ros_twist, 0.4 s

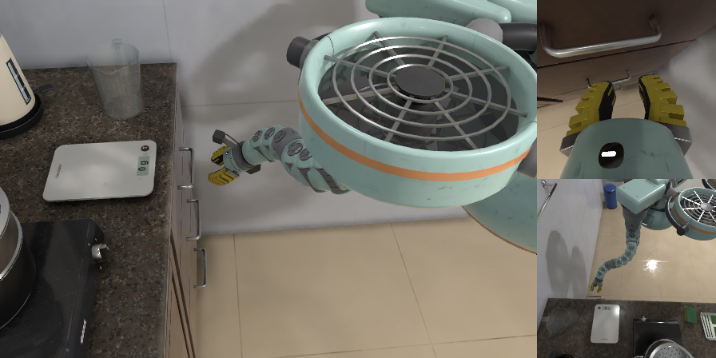R 682 29 48, 71 23 -67, 54 -79 29, 35. Camera -33 705 982, 45 -55 -70, -77 -64 1

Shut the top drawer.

twist: {linear: {x: -0.064, y: -0.066, z: 0.022}, angular: {x: 0.00, y: -0.01, z: 0.01}}
gripper: {position: 0.087}
